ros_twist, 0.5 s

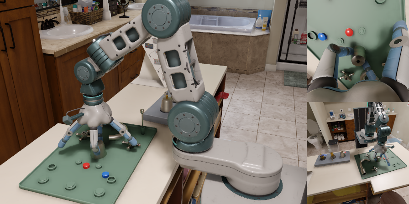R 538 -20 39, 0 0 -100, 39 -92 0, 37, tips 0 -28 156, 117 0 144, 0 28 156, -116 0 144. Base. Camera 83 696 589, 31 -85 -43, -94 -34 -1

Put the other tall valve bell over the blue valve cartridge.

twist: {linear: {x: 0.000, y: 0.000, z: 0.028}, angular: {x: 0.00, y: 0.00, z: 0.00}}
gripper: {position: 0.022}
thumb: {thumb_x: 0.000, thumb_y: 0.000, thumb_z: 0.000}
index: {index_x: -0.020, index_y: 0.000, index_z: 0.013}
middle: {middle_x: 0.000, middle_y: -0.002, middle_z: 0.000}
ring: {ring_x: 0.021, ring_y: 0.000, ring_z: 0.014}
cmd_vel: {linear: {x: 0.000, y: 0.000}, angular: {z: 0.000}}
